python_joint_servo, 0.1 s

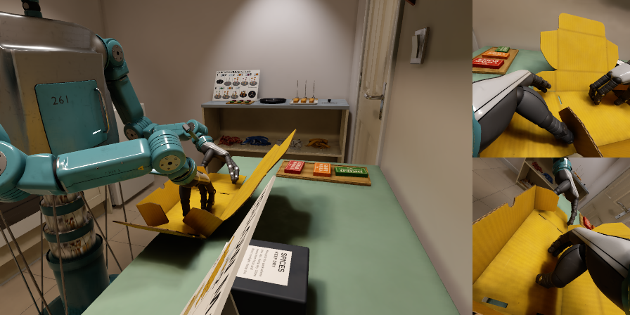R joints 46 15 -46 75 63 -68 -46, 503 -40 807, 0 0 -100, 18 98 0, 54, tips 16 13 124, 21 81 125, 4 82 125. L joints 7 17 -8 102 49 -47 26, 488 134 827, 10 -76 -64, -99 -13 0, 96, tips 15 12 123, 21 -105 124, 4 -106 125. Torso joints 314. Base. Camera 787 -605 1162, -28 90 -32, 96 29 -3
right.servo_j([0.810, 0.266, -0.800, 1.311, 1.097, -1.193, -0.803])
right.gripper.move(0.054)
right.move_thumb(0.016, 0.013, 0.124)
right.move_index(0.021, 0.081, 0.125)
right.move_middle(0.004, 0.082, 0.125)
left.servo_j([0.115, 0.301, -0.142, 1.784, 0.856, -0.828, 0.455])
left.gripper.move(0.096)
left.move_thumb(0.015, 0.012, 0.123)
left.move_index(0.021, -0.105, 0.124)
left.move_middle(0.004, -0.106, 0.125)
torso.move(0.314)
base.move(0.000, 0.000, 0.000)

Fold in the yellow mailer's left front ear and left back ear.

right.servo_j([0.801, 0.259, -0.804, 1.276, 1.098, -1.175, -0.831])
right.gripper.move(0.039)
right.move_thumb(0.014, 0.019, 0.124)
right.move_index(0.020, 0.083, 0.126)
right.move_middle(0.004, 0.081, 0.126)
left.servo_j([0.227, 0.423, -0.113, 1.570, 1.215, -0.838, 0.204])
left.move_thumb(0.016, 0.011, 0.124)
left.move_index(0.021, -0.106, 0.124)
